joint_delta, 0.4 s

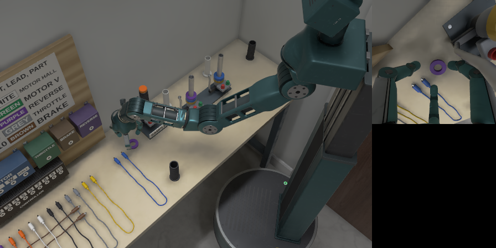R joints -10 41 67 -13 -70 -161, 648 79 49, -1 -1 -100, -99 15 1, 66, tips 0 -41 153, 36 21 153, -36 21 153. Torso joints 637. Base. Camera 210 829 1338, 15 -55 -82, -97 -24 -1

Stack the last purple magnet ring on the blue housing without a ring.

R506495468503545505501t500500500i500500500m499500500 B500500500
